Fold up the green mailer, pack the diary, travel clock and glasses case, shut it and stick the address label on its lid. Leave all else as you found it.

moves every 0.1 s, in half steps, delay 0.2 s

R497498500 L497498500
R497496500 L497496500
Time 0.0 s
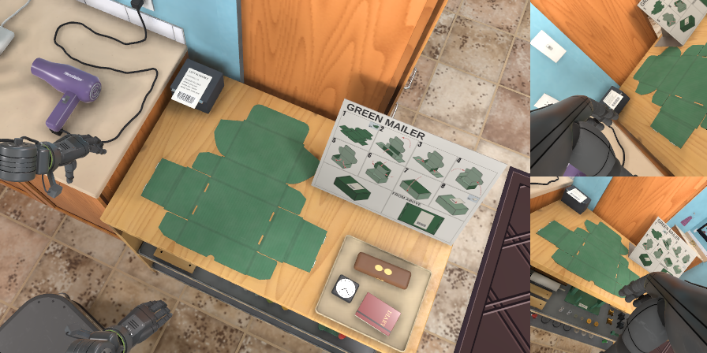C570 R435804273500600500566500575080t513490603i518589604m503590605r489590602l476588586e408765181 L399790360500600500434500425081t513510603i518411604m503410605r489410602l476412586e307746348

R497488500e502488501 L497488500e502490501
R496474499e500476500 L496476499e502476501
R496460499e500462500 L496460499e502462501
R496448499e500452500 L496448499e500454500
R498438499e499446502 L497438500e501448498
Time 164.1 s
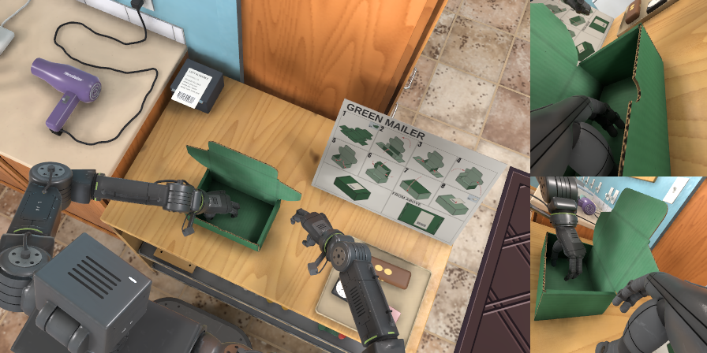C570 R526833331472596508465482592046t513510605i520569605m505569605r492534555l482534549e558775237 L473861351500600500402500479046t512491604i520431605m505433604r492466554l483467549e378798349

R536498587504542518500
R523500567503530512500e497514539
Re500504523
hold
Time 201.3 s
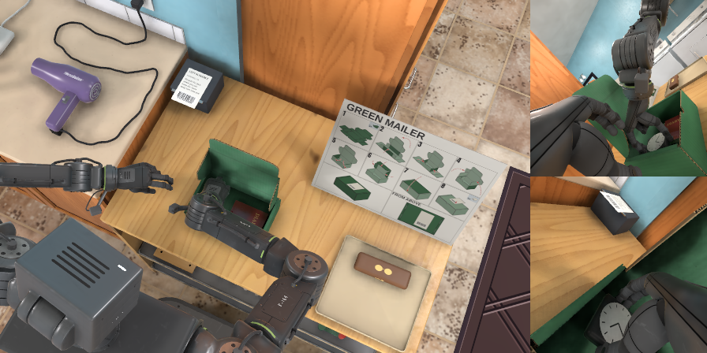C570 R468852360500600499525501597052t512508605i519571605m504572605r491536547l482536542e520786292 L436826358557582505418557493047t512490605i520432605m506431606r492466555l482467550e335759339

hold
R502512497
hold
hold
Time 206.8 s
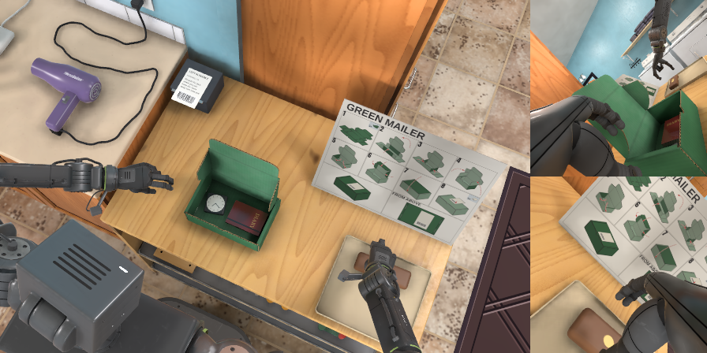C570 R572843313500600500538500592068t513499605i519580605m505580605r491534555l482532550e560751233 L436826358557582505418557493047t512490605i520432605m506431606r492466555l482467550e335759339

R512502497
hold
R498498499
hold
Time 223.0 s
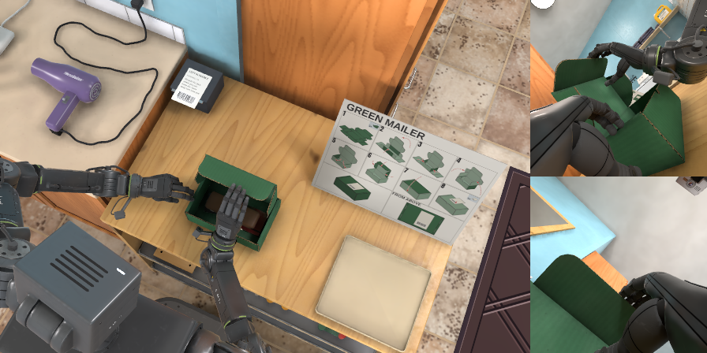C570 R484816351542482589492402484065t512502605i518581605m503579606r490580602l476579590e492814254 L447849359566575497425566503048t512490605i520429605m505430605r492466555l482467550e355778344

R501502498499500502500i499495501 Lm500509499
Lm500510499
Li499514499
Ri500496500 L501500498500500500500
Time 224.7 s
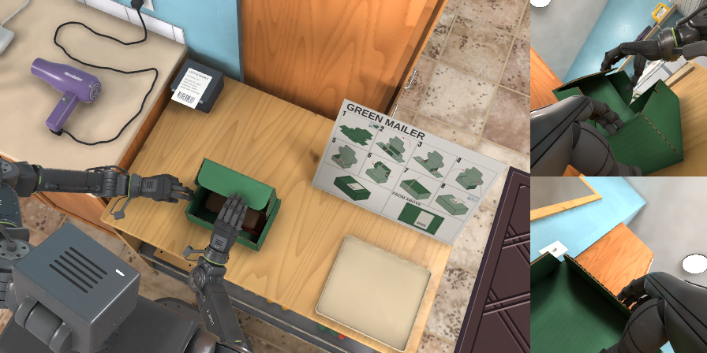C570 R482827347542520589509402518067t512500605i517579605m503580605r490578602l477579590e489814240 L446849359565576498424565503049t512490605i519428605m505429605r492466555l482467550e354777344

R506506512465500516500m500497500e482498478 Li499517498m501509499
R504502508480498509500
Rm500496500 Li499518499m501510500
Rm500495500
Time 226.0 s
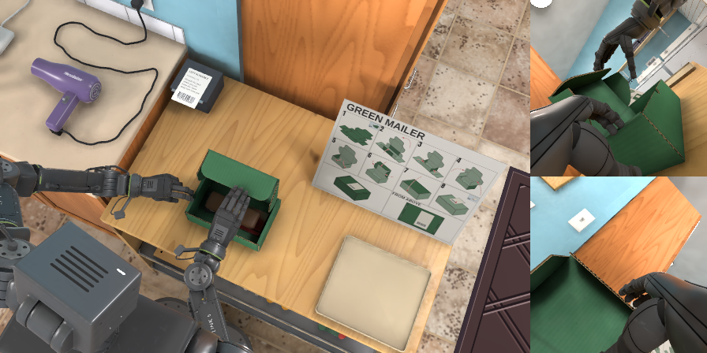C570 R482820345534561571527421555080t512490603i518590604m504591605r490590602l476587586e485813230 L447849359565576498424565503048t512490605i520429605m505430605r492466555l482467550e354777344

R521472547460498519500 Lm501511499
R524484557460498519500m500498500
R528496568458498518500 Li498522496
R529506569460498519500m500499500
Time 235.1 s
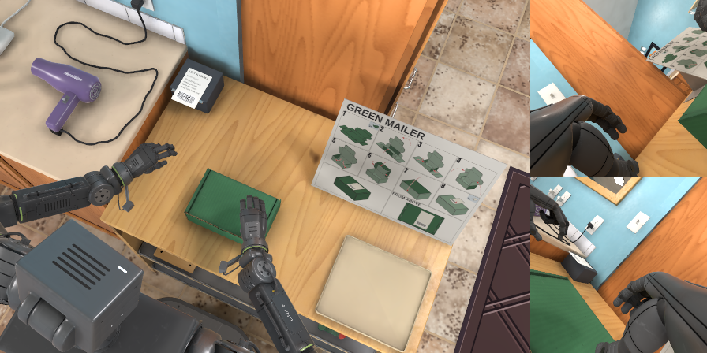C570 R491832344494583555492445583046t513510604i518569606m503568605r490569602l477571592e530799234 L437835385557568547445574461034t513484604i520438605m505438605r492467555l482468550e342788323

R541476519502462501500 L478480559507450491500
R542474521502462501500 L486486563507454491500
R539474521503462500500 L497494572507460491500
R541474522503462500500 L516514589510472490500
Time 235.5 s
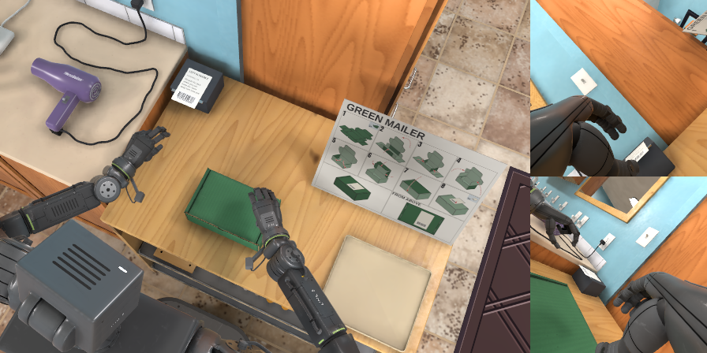C570 R498828347482583553474444579046t513510604i518569606m503568605r490569602l477571592e545786242 L433831395544563564462578450034t513484604i520438605m505438605r492467555l482468550e347796315

R538476520502464501500 L531528599513484493500
R530482514500474500500 L532524576511494496500
L519512540
hold
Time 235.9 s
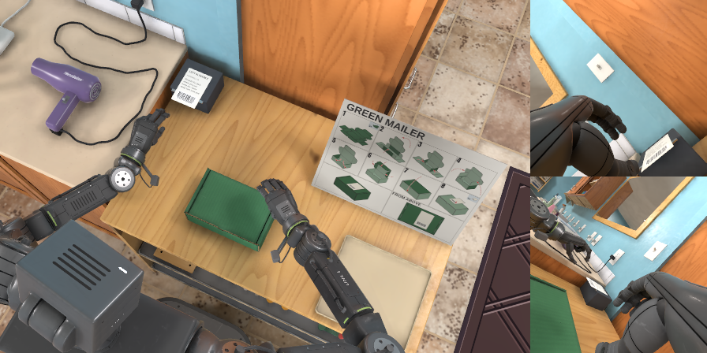C570 R504823351470582549458442570046t513510604i518569606m503568605r490569602l477571592e553772251 L435833410535557574476582449034t513484604i520438605m505438605r492467555l482468550e360802319

R497498495500498500500
hold
hold
hold
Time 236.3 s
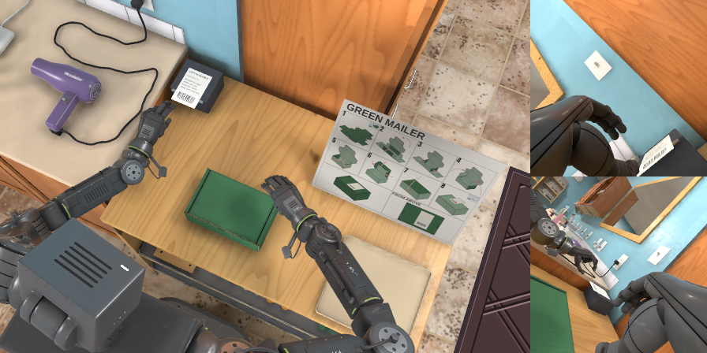C570 R506822352467582547454443567046t513510604i518569606m503568605r490569602l477571592e555768254 L437834415535555576476584451034t513484604i520438605m505438605r492467555l482468550e365802322

L500500500
hold
R496498499 L498498499
hold
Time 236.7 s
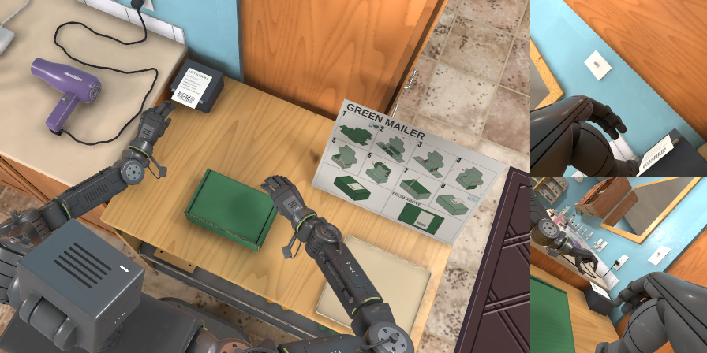C570 R506822352467582547453442567046t513510604i518569606m503568605r490569602l477571592e555768254 L437834415535555576476584451034t513484604i520438605m505438605r492467555l482468550e365802322

hold
hold
R498500499
hold
hold
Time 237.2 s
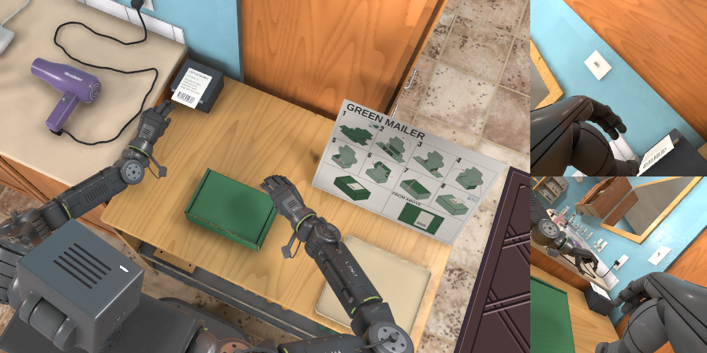C570 R506822352467582547453442567046t513510604i518569606m503568605r490569602l477571592e555768254 L437834415535555576476584451034t513484604i520438605m505438605r492467555l482468550e365802323

R498504499 L498504499
R498516499e500518503 L498516499e501514506
R498530499e500532503 L498530499e501530506
R498536499e502540501 L498536499e499540504
R498528499e502532501 L498528499e500532503
L498514499e500518503
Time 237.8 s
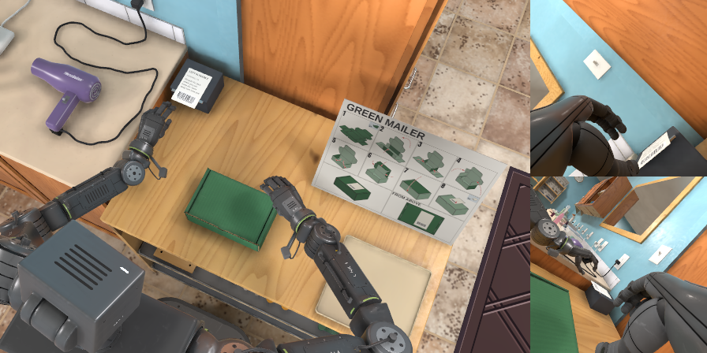C570 R506825352467582547453443567046t513510604i518569606m503568605r490569602l477571592e555770254 L437837415535555576476584451034t513484604i520438605m505438605r492467555l482468550e365804323

R500504497 L498504499e502506501
hold
hold
hold
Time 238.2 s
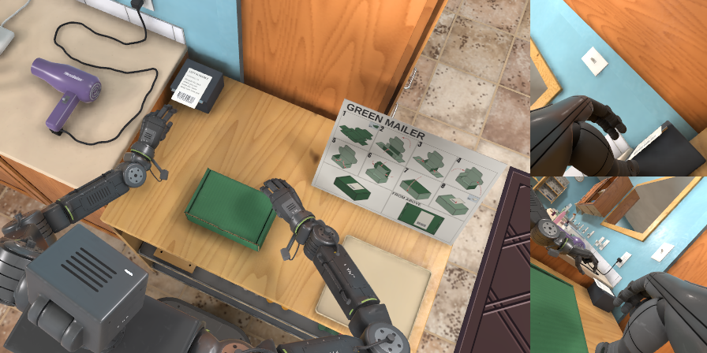C570 R506829352467582547454442567046t513510604i518569606m503568605r490569602l477571592e555774254 L437840415535555576476584451034t513484604i520438605m505438605r492467555l482468550e365808323

hold
L513512526509500495500t500495500i500505500m500505500
L526526551517500491500t501490498i500505499m500505499r500500499l500499499
L536528567521500489500t500498500i500502500m500502500r500499500l500499500
L534524563517502491500t500495499i500503499m500503499
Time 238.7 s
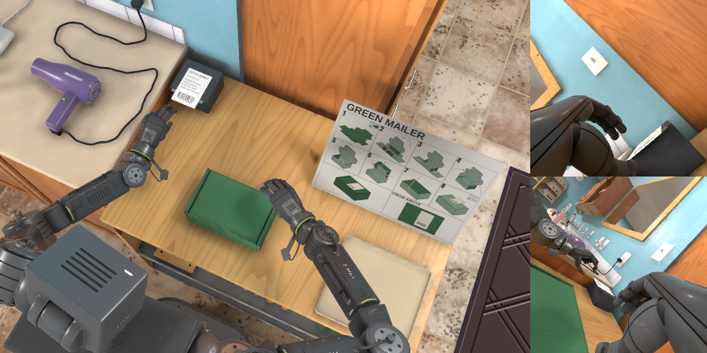C570 R506829352467582547453442567046t513510604i518569606m503568605r490569602l477571592e555774254 L437841416535554577477584451032t513483604i520439605m505439605r492467555l482468550e366808324

L529514551512502494500t501484495i499509498m500508497r500500498l500500499
L520508539t500498500i500501500m500501500r500501500l500501500
L510502526t499506501i500497501r500500501
Lt499510503m500496502l500500501
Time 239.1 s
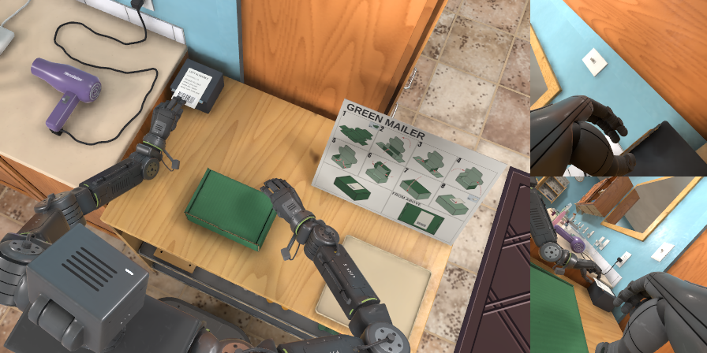C570 R506829352467582547453443567046t513510604i518569606m503568605r490569602l477571592e555774254 L444845427539543582482590461016t513473603i519445604m505445604r492466555l482467550e384805335

L500500503
hold
hold
hold
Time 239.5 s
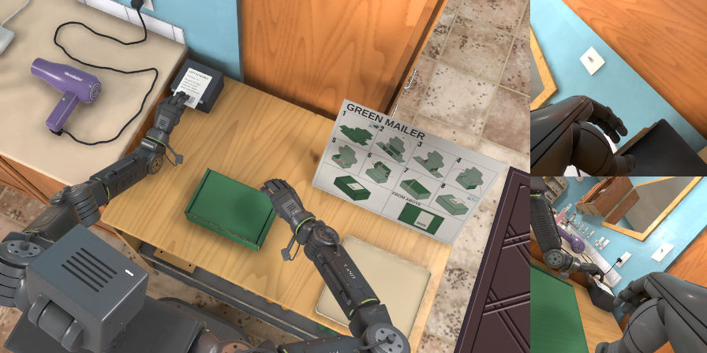C570 R506829352467582547453442567046t513510604i518569606m503568605r490569602l477571592e555774254 L445846431539542582482591462023t512478604i519442605m505443605r492466556l482467550e391803338

hold
L497498498
hold
L495496496
L498496496
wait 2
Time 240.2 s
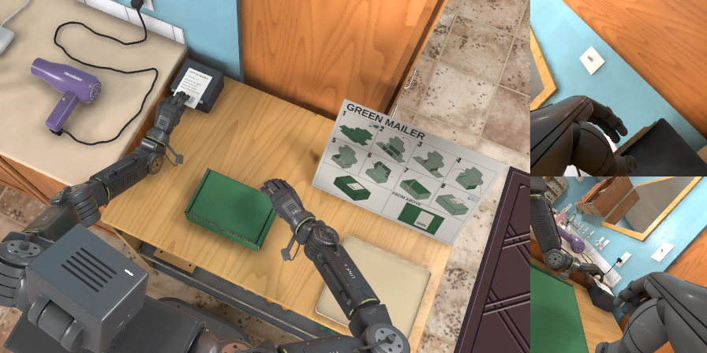C570 R506829352467582547453442567046t513510604i518569606m503568605r490569602l477571592e555774254 L445846431539542582482591462024t512479605i519442605m505443605r492466556l482467550e391803337

hold
Lt500494500i500504500m500505500
hold
Lt500494500i500505500m500505500
Lt500495500i500505500m500505500
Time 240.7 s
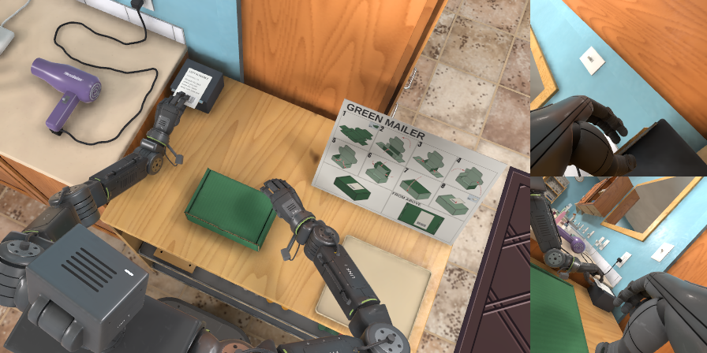C570 R506829352467582547453442567046t513510604i518569606m503568605r490569602l477571592e555774254 L445846430539542582482591462019t512476605i519444605m505445605r492466556l482467550e391803337

Lt500495500i500505500m500505500
Lt500495500i500505500m500505500
Lt500495500i500505500m500505500
Lt500495500i500505500m500505500
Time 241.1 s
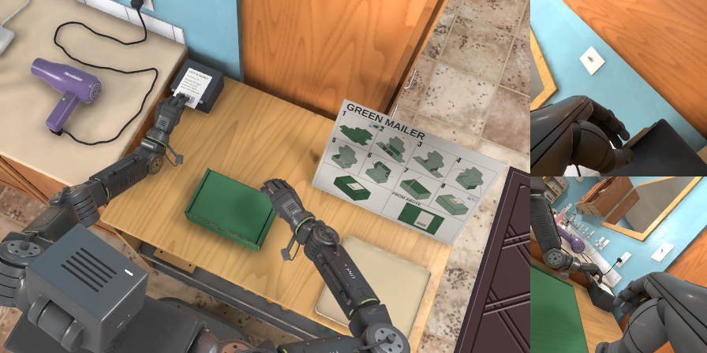C570 R506829352467582547453442567046t513510604i518569606m503568605r490569602l477571592e555774254 L445846430539542582482591462007t513470605i520450605m505451605r492466556l482467550e391803337

Lt500495500i500505500m500501500
Lt501492497i499504499m500504498
Lt503477489i498510495m499511493r500500498l501500498
Lt505466478i496517490m498518488
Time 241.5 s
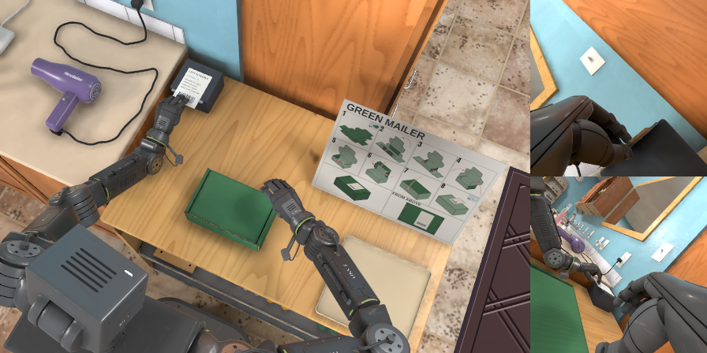C570 R506829352467582547453442567046t513510604i518569606m503568605r490569602l477571592e555774254 L445846430539542582482591462000t512467605i520454606m505454606r492466556l482467550e391803337

Lt505465477i496519489m498520487r500500497
Lt505467478l501500498
Lr500500498
Lr500500498l500500498
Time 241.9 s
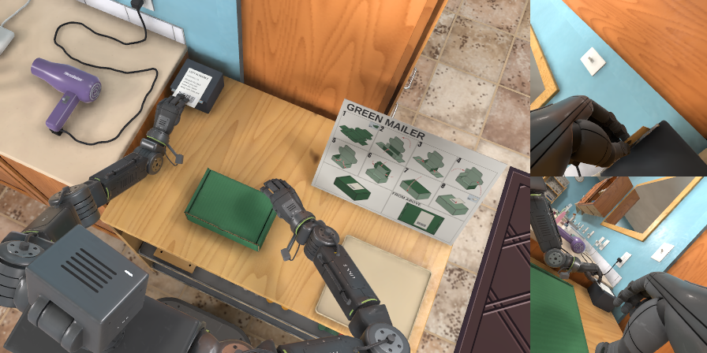C570 R506829352467582547453442567046t513510604i518569606m503568605r490569602l477571592e555774254 L445845431539542582482591462000t512463604i519455605m505454605r492466553l483467548e391803337

Lr500500498l500500498
hold
Lr500500498l500500498
hold
Lr499500498l500499498
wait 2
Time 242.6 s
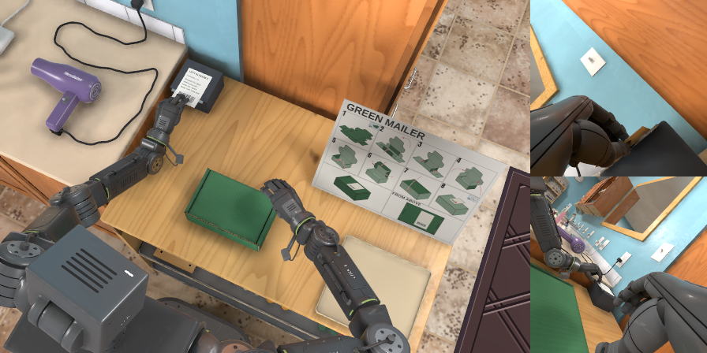C570 R506829352467582547453442567046t513510604i518569606m503568605r490569602l477571592e555774254 L445845430539541582482591463000t512462603i519455605m505454605r492466549l482467544e391803337

L495494496r500499499l500499499
L493486492
L490478484
L484474472
L480468461
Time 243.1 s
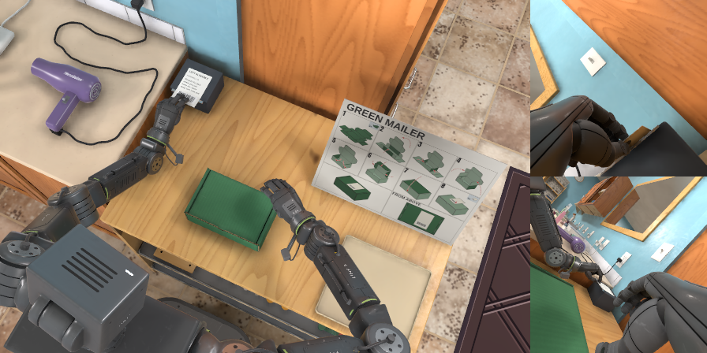C570 R506829352467582547454442567046t513510604i518569606m503568605r490569602l477571592e555774254 L445844431539542582482591462000t512462603i519455605m505455605r492465548l482465543e389804337

L481462457t506470480r500499499
L481450457e431508468
L479440455e426504464
L476430450e427502460
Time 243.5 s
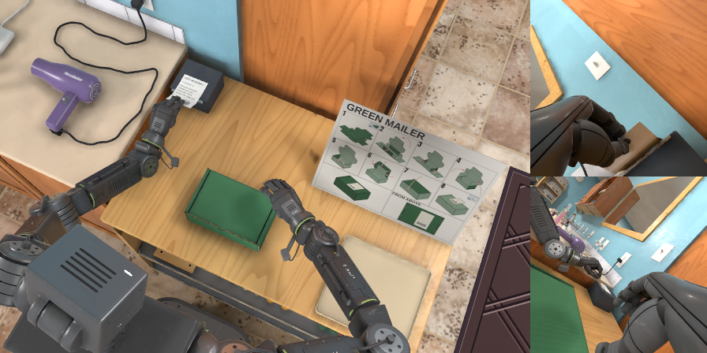C570 R506828352467582547453442567046t513510604i518569606m503568605r490569602l477571592e555774254 L442840425539542582482591462000t512461603i519455605m505455605r492465547l482465543e378806332

L473426443e429502454
L469426432e430500447
L466434427e433498447
L473456443t505471481i496520489m499520487r500499500e451496462
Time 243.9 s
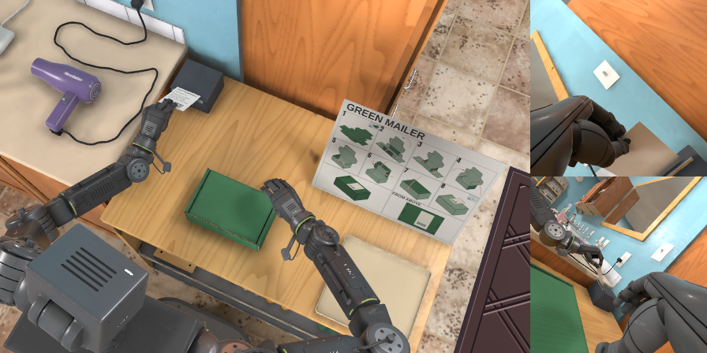C570 R506829352467582547453442567046t513510604i518569606m503568605r490569602l477571592e555774254 L439829418539543582482590461000t512461603i519455605m505455605r492464547l482465543e365807325

hold
L496492489
hold
hold
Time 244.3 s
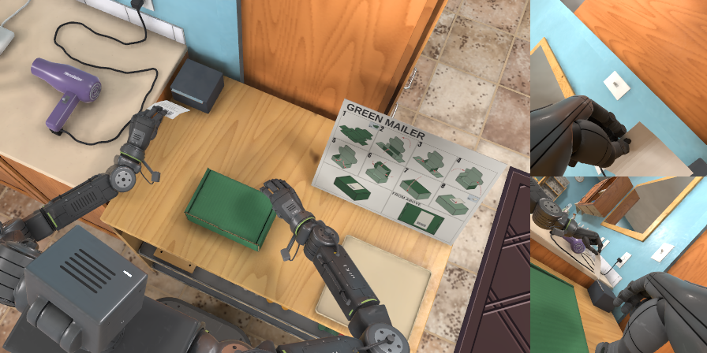C570 R506829352467582547453442567046t513510604i518569606m503568605r490569602l477571592e555774254 L434821408539543582482590462000t512462603i520455605m505455605r492464547l482465543e356807318

hold
L526498467
L556498435503500500500
L580496408
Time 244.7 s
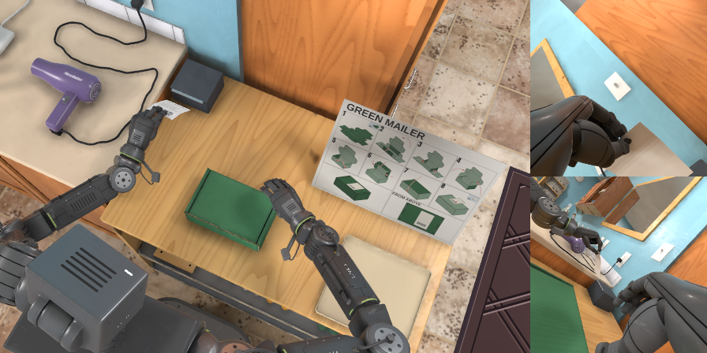C570 R506829352467582547453442567046t513510604i518569606m503568605r490569602l477571592e555774254 L434821408539542582482591462000t512462603i520455605m505455605r492464547l482465543e356807318

L585496402
L587494400501498498500e550534456
L585496402e552532457
L585498402501500498500
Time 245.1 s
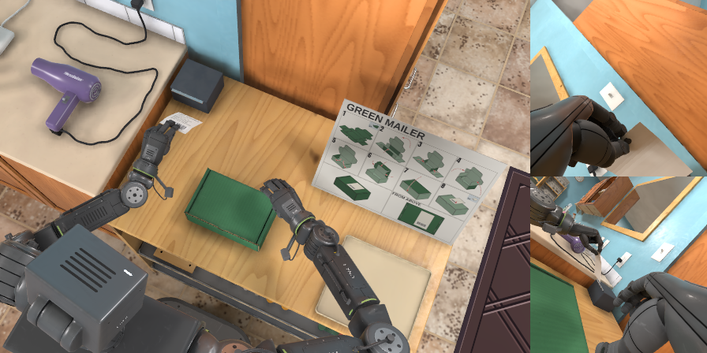C570 R506829352467582547453442567046t513510604i518569606m503568605r490569602l477571592e555774254 L445820395539541582482591463000t512462603i520455605m505455605r492464547l482465543e361812311

L585500402
L585502402503502500500
L585504402
L584506403
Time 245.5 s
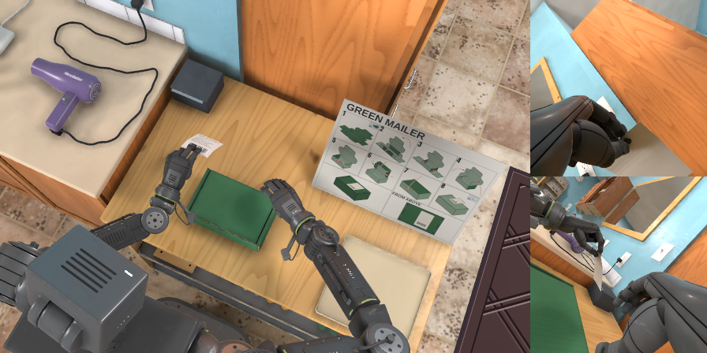C570 R506829352467582547453442567046t513510604i518569606m503568605r490569602l477571592e555774254 L460820379538541583483591463000t512462603i520455605m505455605r492464547l482465543e370817303

L584506403501500498500
L585506402e571508462
L580504408502500497500
L556502435
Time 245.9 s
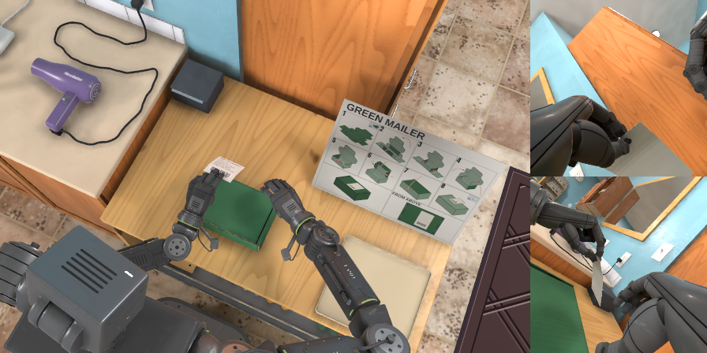C570 R506829352467582547453442567046t513510604i518569606m503568605r490569602l477571592e555774254 L474821362538540583483592464000t512462603i520455605m505455605r492464547l482465543e381820294

L527500465
L506500489500502500500
hold
hold
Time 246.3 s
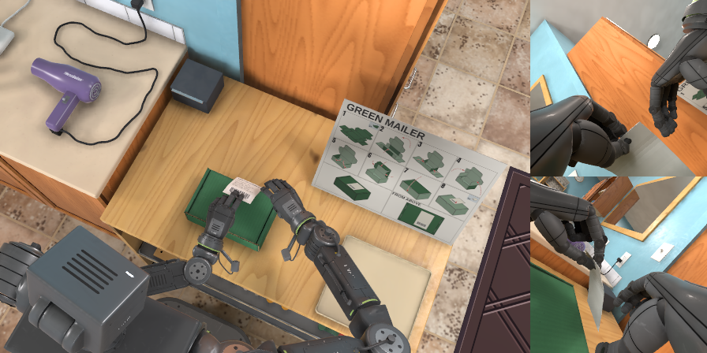C570 R506829352467582547454442567046t513510604i518569606m503568605r490569602l477571592e555774254 L485822350538538584484592465000t512462603i520455605m505455605r492464547l482465543e390821289

hold
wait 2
L497500500t504471482m498520486
hold
hold
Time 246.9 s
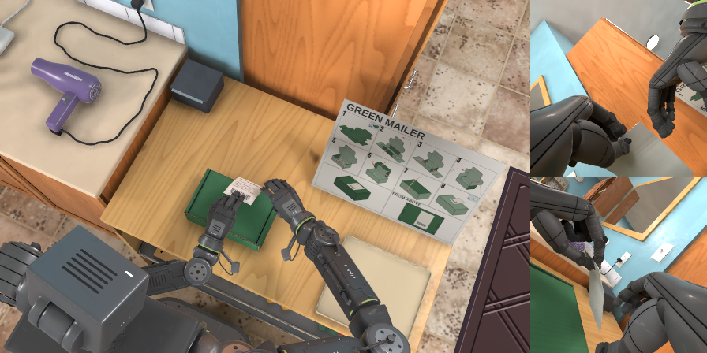C570 R506829352467582547454442567046t513510604i518569606m503568605r490569602l477571592e555774254 L486822350539539584484592465000t512462603i520455605m505455605r492464547l482465543e390821289

hold
R483502509500494500500 L495514493
R465504518500488500500 L491530485
R453508527500484500500 L487542474
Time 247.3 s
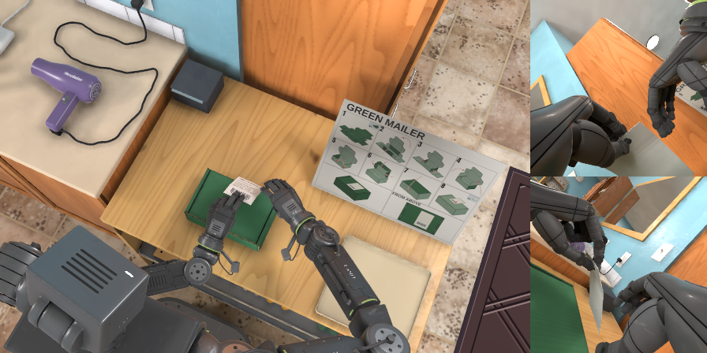C570 R506829352467582547453442567046t513510604i518569606m503568605r490569602l477571592e555774254 L486822350539539584484592465000t512462603i520455605m506455605r492464547l482465543e390821290

R449508529500482500500 L484542469
R449508529498482499500 L482542465
R449506529500482497500 L483544466
R449506529501482498500 L484546472
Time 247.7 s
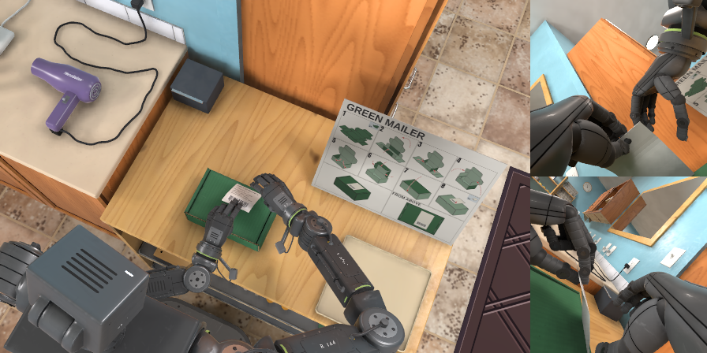C570 R499830356462582544448442563046t513510604i518569606m503568605r490569602l477571592e553775261 L484829346539538584484592465000t512462603i520455605m506455605r492464547l482465543e389821289

R450510527500484500500 L487544477
R453530524500488500500 L491530485
R458546521 Lt504472482i495520488
R470552512 L497504498
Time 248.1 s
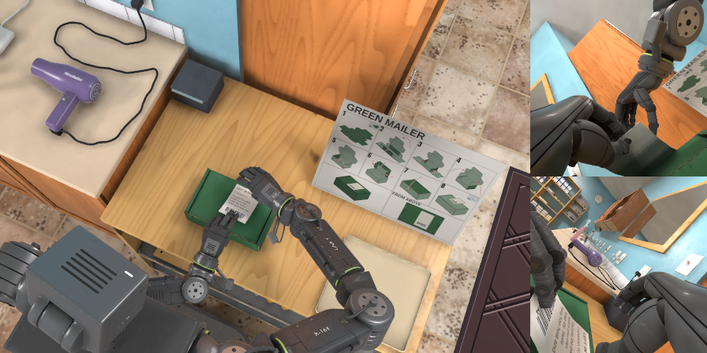C570 R490832361458582540441442557046t513510604i518569606m503568605r490569602l477571592e550775271 L482836341539538584484592465000t512462603i520455605m506455605r492464547l482465543e388821287

R483542505
R493524499
hold
hold
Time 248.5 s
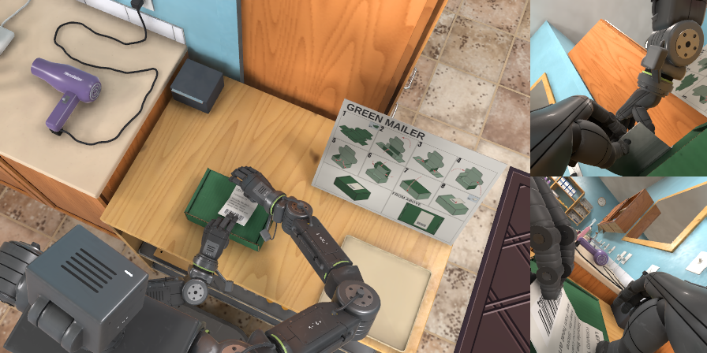C570 R486840364458582539440442556043t513513604i518569606m503568605r490569602l477571592e545781276 L481838341539539584484592465000t512462603i519456604m506456605r492464547l482465543e388821287

Rt500494501
Rt500492501
Rt500491501
Rt500490501
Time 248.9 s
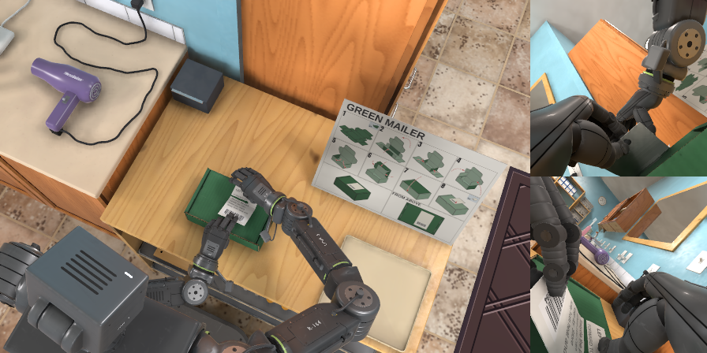C570 R486840363458582539440443556041t513515604i518569606m503568605r490569602l477571592e544781276 L481838341539538584484592465000t512462603i519456604m506456605r492464547l482465543e388821287

Rt499489501
R494506498500496500500t499489501 L497500500497500500500
R492508491500490500500t499488501 L497500500493500502500
R488510486498484496500t500487501 L499500502492500504500
R485510480493480489500t501486500 L499500502492500504500
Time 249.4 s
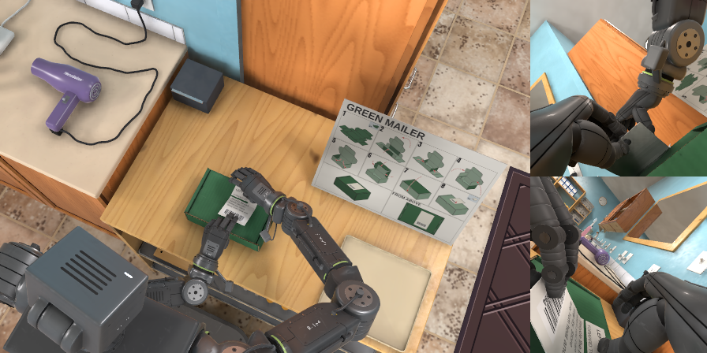C570 R486840363458582538439443555042t512514604i518569606m503568605r490569602l477571592e544781276 L481838341539539583483592464000t512462603i519456604m506456605r492464547l482465543e388821287

R479512478486478482500t503484500 L499502502492500504500
R474514475481478475500t506483500 L499502502489500504500
R474516472478480470500t508482500 L499502504489500504500
R474518472476482466500t510481500 L499502504489500504500
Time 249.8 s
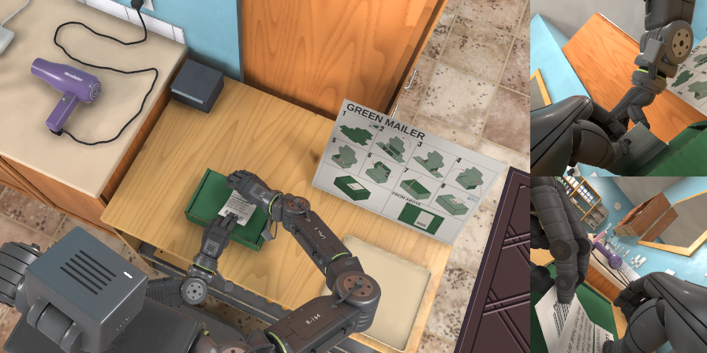C570 R484840360460586530430450550041t506515604i518569606m503568605r490569602l477571592e545777280 L481838341538544581481590460000t512462603i519456604m506456605r492464547l482465543e387821285

R478520473476484463500t512480500 L499502504491500505500e498500499
R480522474476484463500t513480500 L499504504491500505500t505472483m497520485
R481524475474488462500t515480500 L499504504491500505500
R486528479475492460500t519479500 L500502503490500503500
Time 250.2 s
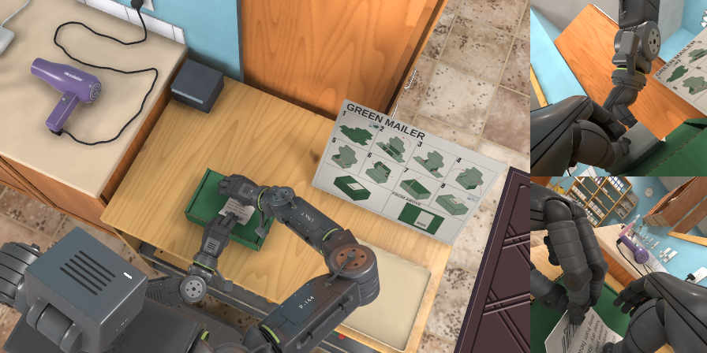C570 R480842357476596516417471547042t504514603i518569606m503568605r490569602l477571592e543763291 L481839341536550578478586454000t512462603i519456604m506456605r492464547l482465543e387821284

R491526483479498465500t523480500 L500500500493500502500
R499524489t524485499
Rt524489499
Rt524494499
